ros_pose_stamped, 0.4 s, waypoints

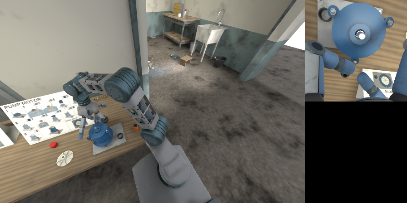R 479 333 165, -8 6 -100, 57 82 0, 12, tips 0 -15 127, 125 0 137, 0 16 128, -124 0 138. Base. Camera 14 132 734, 62 -27 -74, -39 -92 0
pose: {position: {x: 0.4794, y: 0.3328, z: 0.1646}, orientation: {x: -0.296, y: -0.954, z: -0.016, w: 0.046}}
gripper: {position: 0.0123}
thumb: {thumb_x: 0.0000, thumb_y: -0.0154, thumb_z: 0.1270}
index: {index_x: 0.1246, index_y: 0.0000, index_z: 0.1375}
middle: {middle_x: 0.0000, middle_y: 0.0159, middle_z: 0.1278}
ring: {ring_x: -0.1243, ring_y: 0.0000, ring_z: 0.1378}
base: {forward: 0.0000, left: 0.0000, turn_left: 0.000}

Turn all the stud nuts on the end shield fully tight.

pose: {position: {x: 0.4190, y: 0.3696, z: 0.1846}, orientation: {x: -0.326, y: -0.945, z: 0.011, w: -0.014}}
gripper: {position: 0.0128}
thumb: {thumb_x: 0.0000, thumb_y: -0.0144, thumb_z: 0.1259}
index: {index_x: 0.1249, index_y: 0.0000, index_z: 0.1373}
middle: {middle_x: 0.0000, middle_y: 0.0157, middle_z: 0.1276}
ring: {ring_x: -0.1246, ring_y: 0.0000, ring_z: 0.1374}
